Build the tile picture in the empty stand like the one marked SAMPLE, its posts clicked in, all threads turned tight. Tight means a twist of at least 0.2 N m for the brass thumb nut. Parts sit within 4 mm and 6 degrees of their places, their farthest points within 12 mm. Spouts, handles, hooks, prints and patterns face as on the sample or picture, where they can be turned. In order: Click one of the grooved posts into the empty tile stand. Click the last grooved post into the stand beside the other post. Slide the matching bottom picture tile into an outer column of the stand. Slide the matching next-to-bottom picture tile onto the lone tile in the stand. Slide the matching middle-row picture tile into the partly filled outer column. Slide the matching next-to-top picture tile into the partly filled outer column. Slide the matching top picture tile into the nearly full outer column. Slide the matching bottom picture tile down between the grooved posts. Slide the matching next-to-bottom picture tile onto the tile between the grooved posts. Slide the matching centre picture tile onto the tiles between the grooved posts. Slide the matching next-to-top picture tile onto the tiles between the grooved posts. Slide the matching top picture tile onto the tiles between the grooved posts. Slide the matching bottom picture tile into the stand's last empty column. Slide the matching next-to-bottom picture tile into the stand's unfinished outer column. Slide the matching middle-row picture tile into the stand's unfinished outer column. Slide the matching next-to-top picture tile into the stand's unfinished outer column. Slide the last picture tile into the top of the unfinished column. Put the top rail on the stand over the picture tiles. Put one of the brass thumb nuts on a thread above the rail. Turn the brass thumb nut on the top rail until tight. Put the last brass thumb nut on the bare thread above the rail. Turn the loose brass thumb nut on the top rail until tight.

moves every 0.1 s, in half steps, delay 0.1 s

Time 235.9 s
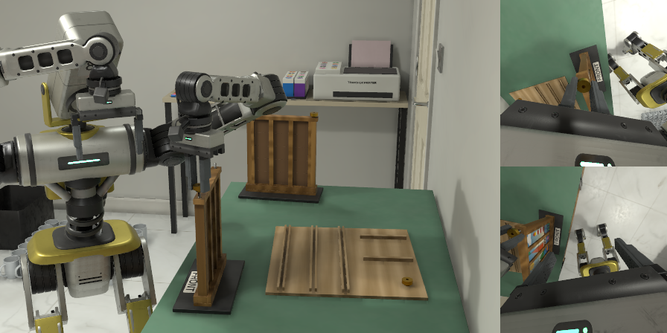C517 R431601587500600500406500465110e360560589 L476622591501600500420501560024e513583651

L500504500
hold
hold
L500506500
L500512500500506500500
L500510500500544500500
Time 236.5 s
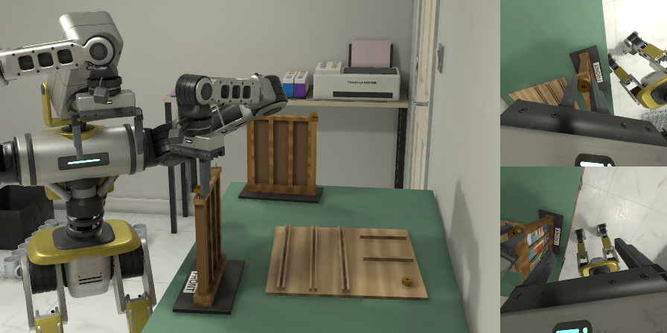C517 R431601587500600500406500465110e360560589 L476623591501600500420501560024e513583651

L500502498500584500500e504510496
L500502498500602500500
L500502498500606500500
L500502498500606500500
L500502498500606500500e504512494
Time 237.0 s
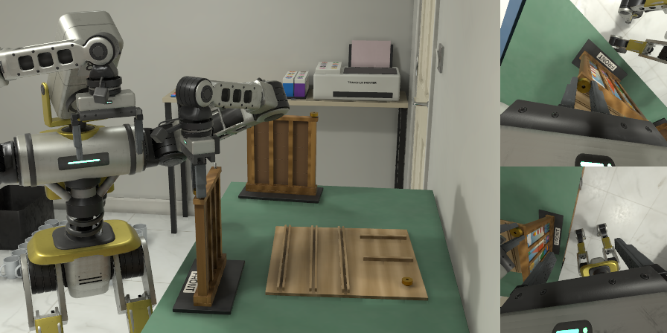C517 R431601587500600500406500465110e360560589 L476624591501600500478501598024e514587649

L500502498500606500500
L500502498500606500500
L500502498500606498500
L500502498500606498500e504512496
L500502498500606500500e500504496
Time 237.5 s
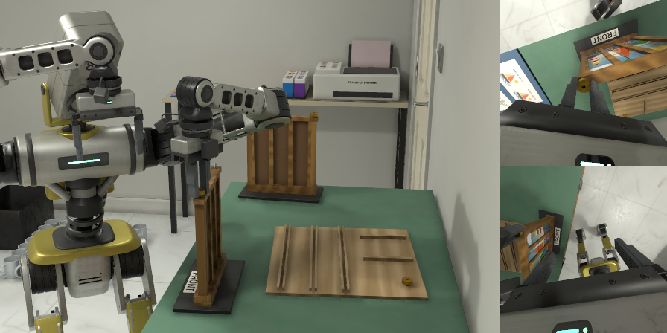C517 R431601587500600500406500465110e360560589 L476624591500600499569500572024e516591647

L500502498502606500500e500498502
L500502498500606500500
L500502498500598500500e500506494
L500502498500562500500
L500502498500524500500
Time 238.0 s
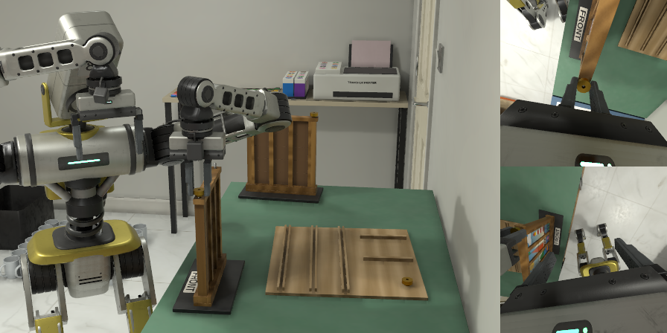C517 R431601587500600500406500465110e360560589 L476624591500600499600500493024e516593647

hold
hold
L500502498500498500510
hold
hold
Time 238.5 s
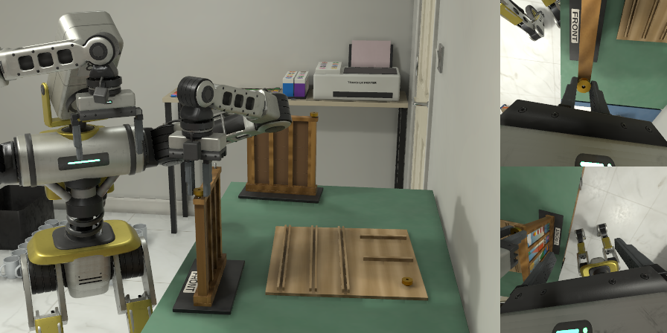C517 R431601587500600500406500465110e360560589 L476624591500600499597500474028e516593647

hold
L498500500
L500500500500494498500
L500500500500488498500
L500500500500486500500
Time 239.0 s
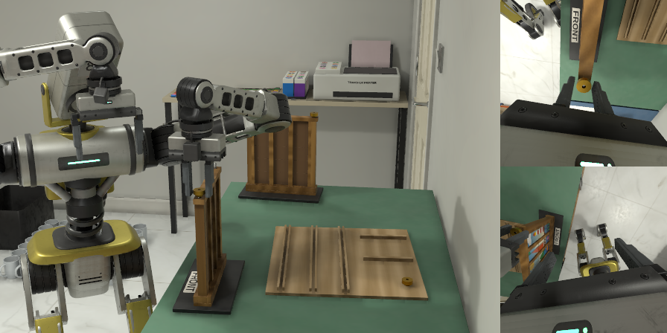C517 R431601587500600500406500465110e360560589 L476625591500600499597500476033e516593646

L500500500500480500500
L500498500500448500500
L500498500500412500500e496486506
L500500500500394500500
L500500500500390500500
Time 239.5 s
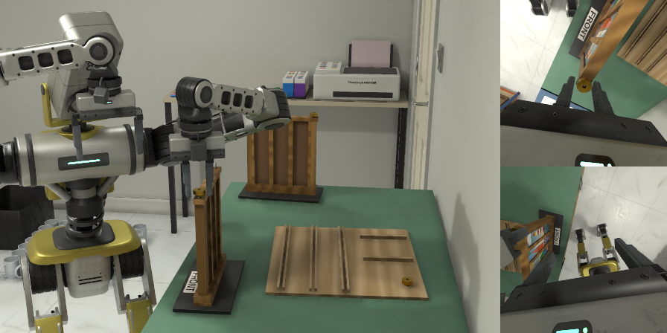C517 R431601587500600500406500465110e360560589 L476624591501600500596499527033e515591647

L500500500500390500500e497482510
L500500500500390500500
L500500500498390500500
L500500500498390500500e495484510
L500500500500392502500
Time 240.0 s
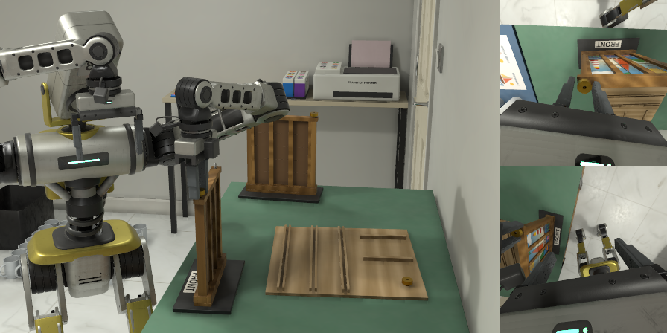C517 R431601587500600500406500465110e360560589 L476625591501600500526500597033e514587649

L500500500500392502500
L500500500500390500500e493482510
L500500500500390498500
L500500500498390498500
L500500500498390500500e493480510
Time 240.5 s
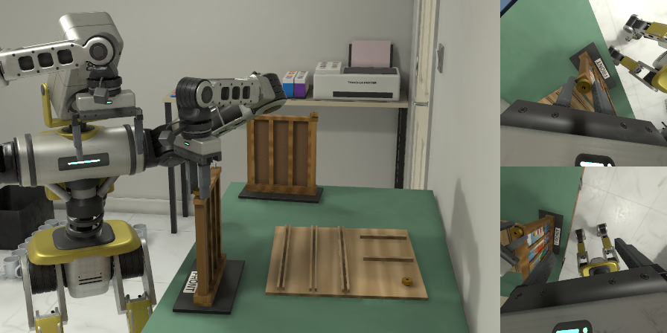C517 R431601587500600500406500465110e360561589 L476624591501600500439500579033e512582651

L500500500498390502500
L500500500500390500500
L500500500500392500500e487478509
L500500500500392500500
L500500500500390500500
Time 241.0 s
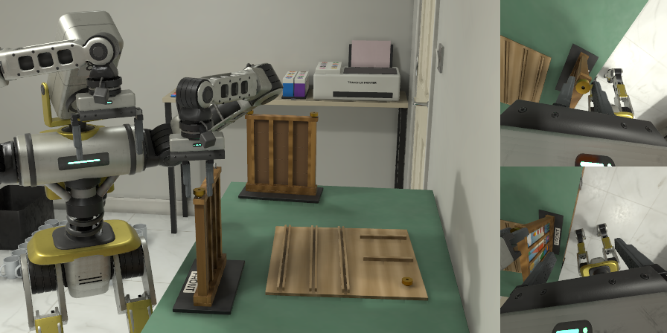C517 R431601587500600500406500465110e360560589 L476624591500600500402500478033e510577654

L500500500500390500500
L500500500498390500500
L500500500498390500500e494490506
L500500500500390500500e502502500
L500500500500392500500
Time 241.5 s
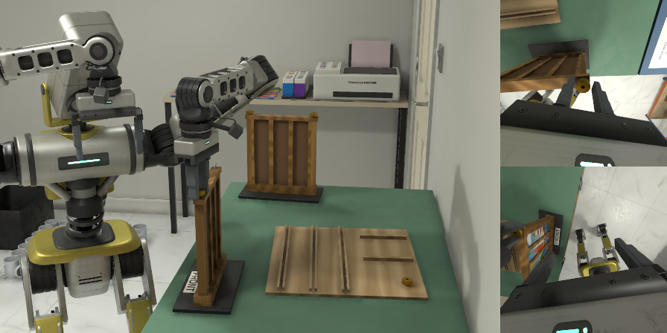C517 R431601587500600500406500465110e360560589 L476624591500600499469500405033e507573656

L500500500500392500500e500500500
L500498500500390500500
L502500500500390500500
L500500500500398500500
L498500500500436500500
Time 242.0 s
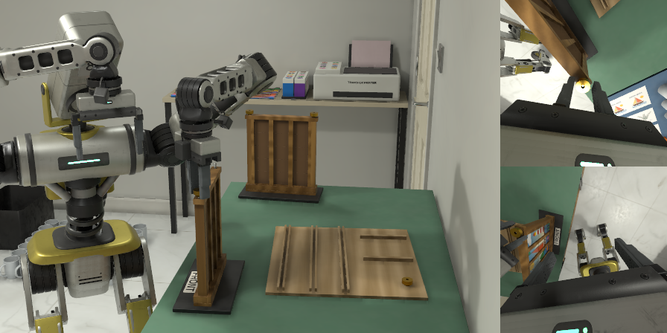C517 R431601587500600500406500465110e360560589 L476624591501600500564500423033e506571656

L500500500500476500500
hold
L500500500500502500467
hold
hold
